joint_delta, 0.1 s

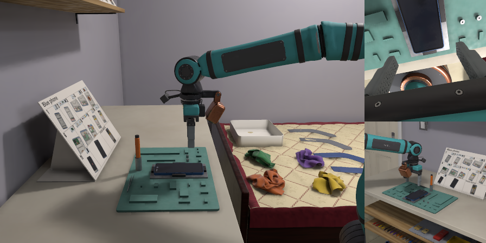R joints 16 -4 107 0 76 159, 593 -147 927, 0 0 -100, 9 -100 0, 90. Base. Camera 538 821 1274, 8 -95 -29, -100 -8 -1

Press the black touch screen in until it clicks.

done
